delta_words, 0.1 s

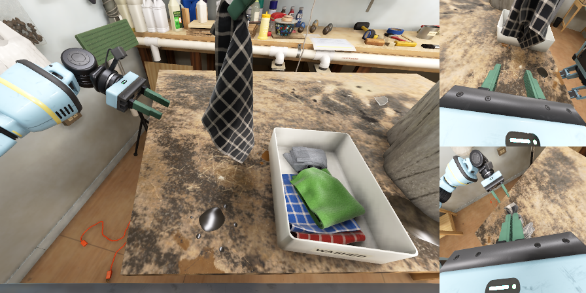R 30 44 350, -59 72 37, 53 0 85, 2. L -167 272 402, 87 47 -14, -16 0 -99, 50. Base. Head 0 47. Camera 481, 0 73 68, 100 0 0

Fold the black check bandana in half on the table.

R close 1 L right 2 up 3 near 4 tipright 1 close 8 E500501
